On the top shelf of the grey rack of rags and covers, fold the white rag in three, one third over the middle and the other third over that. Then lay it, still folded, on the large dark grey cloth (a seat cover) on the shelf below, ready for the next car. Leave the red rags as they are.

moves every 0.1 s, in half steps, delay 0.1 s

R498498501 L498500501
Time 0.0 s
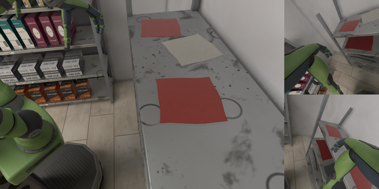C547 R449580387500600500563500578118t515472641i523610644m506610644e375567307 L388574437500600500437500422118t515527641i523390644m506390644e285556436

R504500504499498498500
R517504512500494496500
R543512523500484491500
R572522538499472485500
R602530552498462479500 L498498501
R622536562496456475500
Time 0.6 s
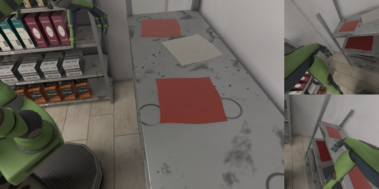C547 R454581389504600500558498582118t515472641i523610644m506610644e378567308 L388574437500600500437500422118t515527641i523390644m506390644e285556436

R634540567497452472500
R639542569497450472500
R641542568499450471500
R641542568499450471500
R641542568498450470500
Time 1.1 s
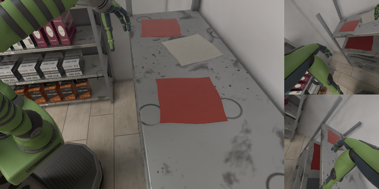C547 R478588400518598501532493594118t515472641i523610644m506610644e395564320 L388574437500600500437500422118t515527641i523390644m506390644e285556436

R641542568498450470500
R641542568498448470500
R643542567498448470500
R639542565498450470500
R633540561498452470500
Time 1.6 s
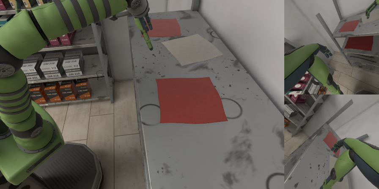C547 R506596414533594509497491600118t515472641i523610644m506610644e412564342 L388574437500600500437500422118t515527641i523390644m506390644e285556436

R610534550501460475500
R581526538499470480500
R549514522500480487500
R524506513
hold
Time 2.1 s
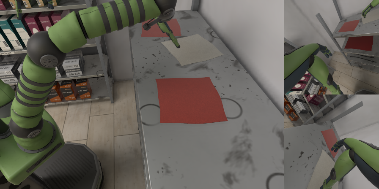C547 R530603425545587520468495595118t515472641i523610644m506610644e430573360 L389574437500600500437500422118t515527641i523390644m506390644e285556436

hold
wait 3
R496496500
R493494499
hold
R493494499
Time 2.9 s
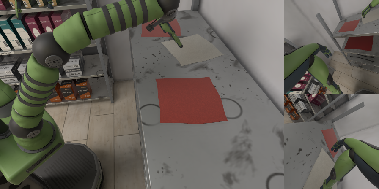C547 R532603426546587521466495594118t515472641i523610644m506610644e432575361 L389574437500600500437500422118t515527641i523390644m506390644e285556436

hold
hold
R506504499
R519510497
R536522496500502500500
R549530496
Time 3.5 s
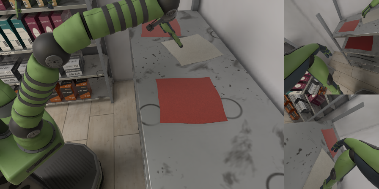C547 R532603426546586521466495594118t515472641i523610644m506610644e432575361 L388574437500600500437500422118t515527641i523390644m506390644e285556436

R555540493
R553548494500502500500
R538552495
R521550496
R506540499
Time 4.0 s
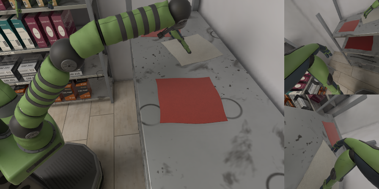C547 R542611425545587520467495594118t515472641i523610644m506610644e440582365 L389574437500600500437500422118t515527641i523390644m506390644e285556436

R499528498
R490516498
R481506498500502500500
R466504495500504500500
R451502491500506500500
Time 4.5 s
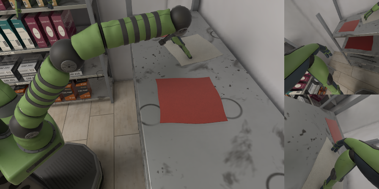C547 R543617425546587520467495594118t514472641i522610644m506610644e440581364 L388574437500600500437500422118t515527641i523390644m506390644e285556436

R434502488500508500500t502500500
R425502488500510500500t503500500
R420502486500510500500i502500500
R418504487500510500500t503501501
R417504486501510502500t503501501
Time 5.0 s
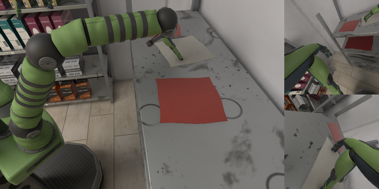C547 R533617423547586518473495596118t514471640i522610644m506610644e428572356 L388574437500600500437500422118t515527641i523390644m506390644e285556436

R415504486501510502500
R415504486499510503500
R415504486499510503500
R417504486499510503500t504502501
R417504486500510500500
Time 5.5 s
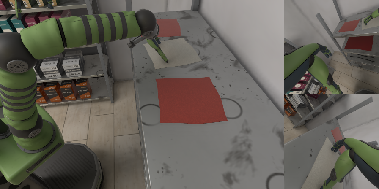C547 R518617420548586515479495598118t514472641i523610644m506610644e415565344 L388574437500600500437500422118t515527641i523390644m506390644e285556436

R418504487500510500500
R418504487500510500500i502500500
R418504487501510502500
R422504487501508502500
R435504490501508502500
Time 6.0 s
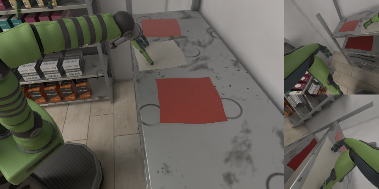C547 R503617417550586511486495599118t515472641i523611643m506610644e405563332 L388574437500600500437500422118t515527641i523390644m506390644e285556436

R450504494t504501501i501500501
hold
hold
R491504500
hold
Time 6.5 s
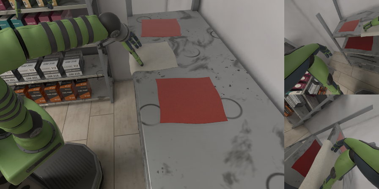C547 R495617416550586510489495599118t515472641i524611644m506610644e400563326 L388574437500600500437500422118t515527641i523390644m506390644e285556436

hold
hold
Ri500500499
hold
hold
hold
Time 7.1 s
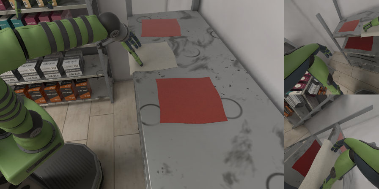C547 R494617416550586509489495599118t515472641i523610644m506610644e399563326 L388574437500600500437500422118t515527641i523390644m506390644e285556436

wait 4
Rt503501500
R495496498t503504501i500497500m500497500
R488482499i500496500
R467470496501500497500t500509502i500494500m500496500
R432464494499502489500t499507502i500494500m500495500
R397474491496502479500t498509502i500490501m500491500
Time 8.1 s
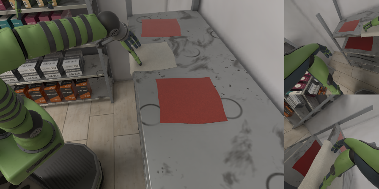C547 R494616415549586509489495599117t517475641i523607643m506608644e399563325 L388574437500600500437500422118t515527641i523390644m506390644e285556436

R371496488495502471500t499506503i500494500m500489500
R380532488495500462500t499506500i500495500m500495500
R413576492497500454500i500499500m500501500
R456598497501500453500t500505499i500497501m501500500
R495594503505500455500t500498499i500498500m500498500
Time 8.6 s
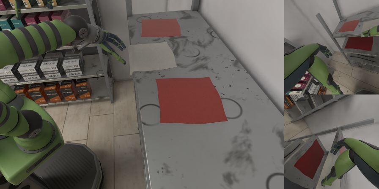C547 R475616413565576507490500600093t515489645i523597644m506598644e382565313 L388574437500600500437500422118t515527641i523390644m506390644e285556436

R521578505505498460500t500502503i500497500m500498500 L498500501
R534560505505498464500t500510504i500492500m499496500
R538540505503498470500t500497501i500501500m500499500
R538522504502498477500t500497497i500503500m500499500
R526508503t500495496
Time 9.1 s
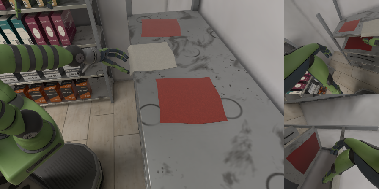C547 R479630414583555508490500599084t515493647i523590644m506594644e376562320 L388574437500600500437500422118t515527641i523390644m506390644e285556436

R514496502i500501500
R504480500501500497500t500500499
R500462500t500500499
R497446499
R500436500499500503500
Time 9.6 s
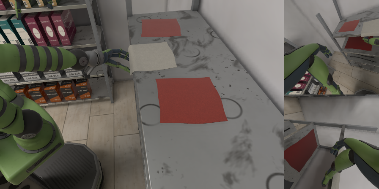C547 R482629414586550509489500599092t515487643i523594644m506594644e376561323 L388574437500600500437500422118t515527641i523390644m506390644e285556436

R504430500498500510500
R512430501499500521500e539518458
R523438502496502533500e563516469
R533450504495500545500e578512490
R541464506495500552500e588506514
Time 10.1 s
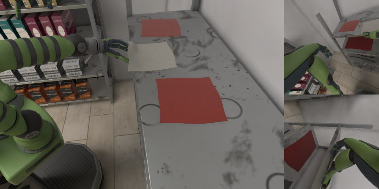C547 R484617414582557509490500599092t515488643i523594644m506594644e381564315 L388574437500600500437500422118t515527641i523390644m506390644e285556436

R546474506495500556500
R548482507495500556500
R548488507495500556500
R549492509495500556500
R548496507496498555500
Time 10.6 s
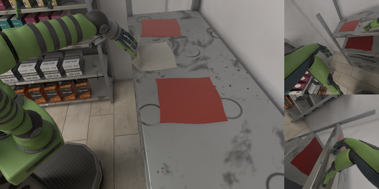C547 R492614415556583505490500600092t515488643i523594644m506594644e397564322 L388574437500600500437500422118t515527641i523390644m506390644e285556436

R541500506496498547500
R534494505497500539500
R530474503497500530500
R530452503497508526500
R533442504500528522500
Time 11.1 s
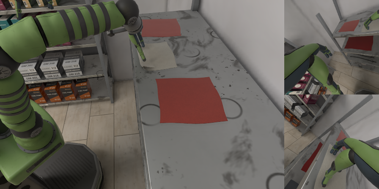C547 R498614416528596503489500599092t515488643i523594644m506594644e409564339 L388574437500600500437500422118t515527641i523390644m506390644e285556436

R537446506501552520500
R537460506504578516500
R532474506504596512500
R530484505504606507500
R524488504505608506500
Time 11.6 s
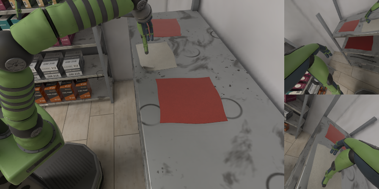C547 R505606417515599498517500599092t515488643i523594644m506594644e414565346 L389574437500600500437500422118t515527641i523390644m506390644e285556436

R520490504509610504500
R514492502512610505500
R508494503514610506500
R504496500516610505500
R501496497520610504500
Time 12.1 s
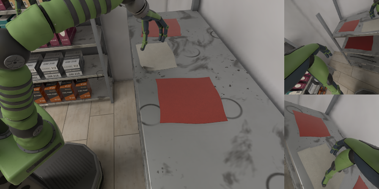C547 R509605417506600494578500563092t515488643i523594644m506594644e412564347 L388574437500600500437500422118t515527641i523390644m506390644e285556436

R498498496523610502500
R496498496530608496500
R495500494536606491500
R492500493538604486500
R490500494538604483500
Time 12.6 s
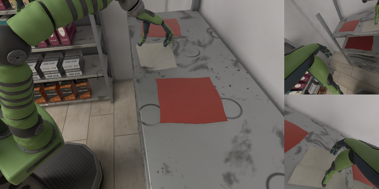C547 R509605417504600508599497489092t515488643i523594644m506594644e411563350 L388574437500600500437500422118t515527641i523390644m506390644e285556436

R489502496533604481500
R490504498528606479500
R489504501521608479500
R490504503514608479500e502506604
R489504505508604480500e504514621
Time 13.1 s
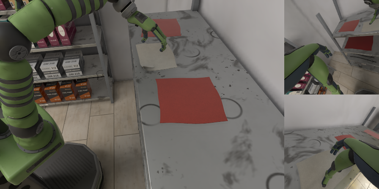C547 R509605417526595519568496427092t515488643i523594644m506594644e410563355 L388574437500600500437500422118t515527641i523390644m506390644e285556436

R490504507507594483500e507520622
R492502506504574487500
R493502504504552489500
hold
R496500500501514497500
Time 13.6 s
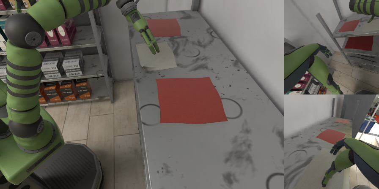C547 R509606417543590504517496401092t515488643i523594644m506594644e411566374 L388574437500600500437500422118t515527641i523390644m506390644e285557436

R497498499
hold
hold
hold
hold
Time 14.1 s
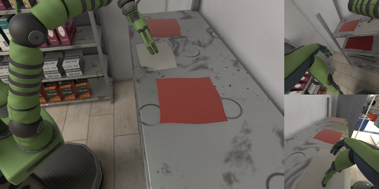C547 R509606417544590502510497401092t515488643i523594644m506594644e412567377 L388574437500600500437500422118t515527641i523390644m506390644e285557436

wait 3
R485504496
R470512495
R453524490500498500500
R441534489
R448546490
R463550494
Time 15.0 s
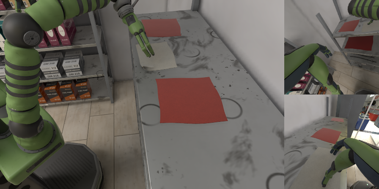C547 R504610416544590502511497401092t515488643i523594644m506594644e409565372 L388574437500600500437500422118t515527641i523390644m506390644e285557436

R480546496
R492534497500498500500
R497520495498492501500
R500512491499484503500
R507510483500468504500
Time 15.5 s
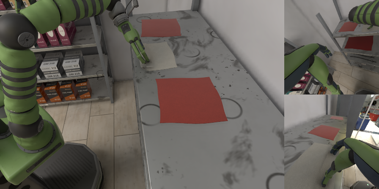C547 R500617415545590502512496401092t516487642i523594644m507594643e408563369 L388574437500600500437500422118t515527641i523390644m506390644e285556436

R512508474501452506500t498501501
R519508466499436507500m498502502
R523508462498428510500t497502501
R529508463495422512500
R532510466494420514500t497503501m499503503
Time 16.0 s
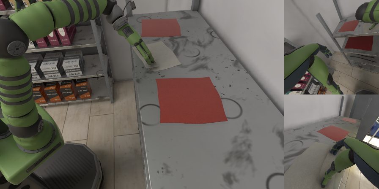C547 R502617412539591513541496409093t517486643i523594644m506593642e408562354 L388574437500600500437500422118t515527641i523390644m506390644e285557436

R536510469490420516500m499504503
R537510471487420515500
R539510474483422515500t497503501
R540510478481422516500t497503501m499505502
R541512484477424516500t497504501
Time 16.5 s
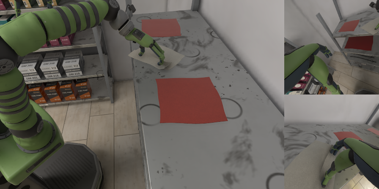C547 R507616407520595522581496442093t515486643i523594644m506593644e407563340 L388574437500600500437500422118t515527641i523390644m506390644e285557436

R541512488476424514500
R539512494471424510500m499504502
R538512496470424508500m499504502
R537512502471424505500t499503501
R538512504472424503500t500503501
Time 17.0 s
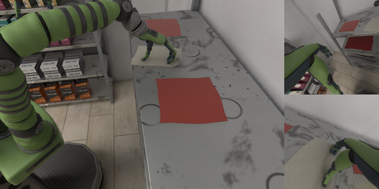C547 R513617405504599511599498488092t514487643i523594644m505595644e409563342 L388574437500600500437500422118t515527641i523390644m506390644e285557436

R535512507478422500500m501503502
R534512510481420498500
R533512513485420496500t501502501
R530512516488418495500m501503501
R528512520490418494500
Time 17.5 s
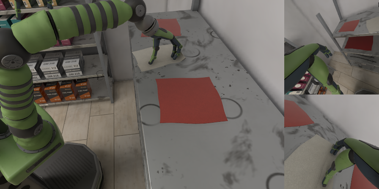C547 R519617405502600497595499533092t514488643i523595644m505595644e413564348 L388574437500600500437500422118t515527641i523390644m506390644e285557436

R527512522490418494500m502503501
R521512525492418493500m502502500
R515512526494418492500i501500500m501502500
R507512528495418494500
R501510529496418493500
